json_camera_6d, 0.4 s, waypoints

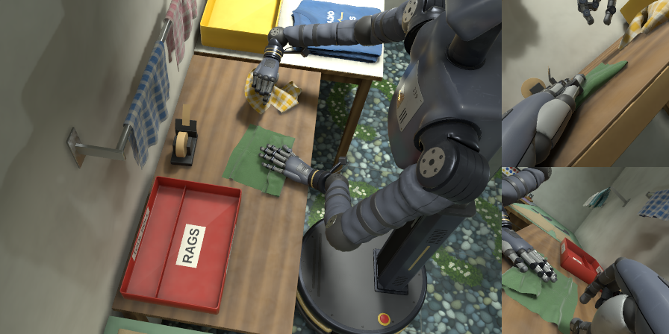R 50 -223 1618, -18 91 37, -21 33 -92, 10, tips 15 28 124, 15 64 125, 6 44 74, -10 40 66, -22 39 60. L 106 11 1625, -47 19 86, 68 70 22, 29, tips 55 -105 73, 27 -144 97, 4 -154 102, -17 -144 98, -39 -121 88. Base. Camera 2099, 3 -54 -84
{"right": {"position": [0.050, -0.223, 1.618], "rotation": [0.961, 0.245, -0.128, -0.207, 0.331, -0.921], "gripper": 0.010, "thumb": [0.015, 0.028, 0.124], "index": [0.015, 0.064, 0.125], "middle": [0.006, 0.044, 0.074], "ring": [-0.010, 0.040, 0.066], "little": [-0.022, 0.039, 0.060]}, "left": {"position": [0.106, 0.011, 1.625], "rotation": [0.557, -0.689, 0.463, 0.681, 0.698, 0.220], "gripper": 0.029, "thumb": [0.055, -0.105, 0.073], "index": [0.027, -0.144, 0.097], "middle": [0.004, -0.154, 0.102], "ring": [-0.017, -0.144, 0.098], "little": [-0.039, -0.121, 0.088]}, "base": [0.000, 0.000, 0.000]}

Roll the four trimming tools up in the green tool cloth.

{"right": {"position": [0.050, -0.223, 1.619], "rotation": [0.961, 0.245, -0.129, -0.208, 0.331, -0.920], "gripper": 0.010, "thumb": [0.015, 0.029, 0.124], "index": [0.016, 0.064, 0.126], "middle": [0.006, 0.043, 0.074], "ring": [-0.010, 0.040, 0.066], "little": [-0.021, 0.039, 0.060]}, "left": {"position": [0.096, 0.009, 1.628], "rotation": [0.556, -0.687, 0.468, 0.685, 0.698, 0.209], "gripper": 0.030, "thumb": [0.056, -0.103, 0.075], "index": [0.027, -0.144, 0.097], "middle": [0.005, -0.154, 0.102], "ring": [-0.017, -0.144, 0.098], "little": [-0.039, -0.123, 0.086]}, "base": [0.000, 0.000, 0.000]}
